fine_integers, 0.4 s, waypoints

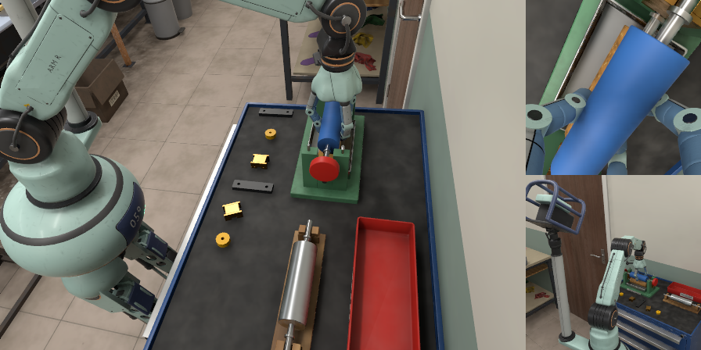R 596 83 1050, 0 0 -100, 99 -16 0, 39, tips 0 -29 151, 21 17 150, -21 17 150. Base. Camera 542 -523 1572, -13 67 -74, 99 6 -12
59648,8337,105023,-23955,-20300,73,3910,0,-2906,15105,2075,1713,14966,-2050,1708,14978,0,0,0

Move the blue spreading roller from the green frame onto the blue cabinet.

59894,8318,106249,-23960,-20302,57,2478,0,-450,14281,1875,413,14766,-1850,408,14778,3,-16,-1
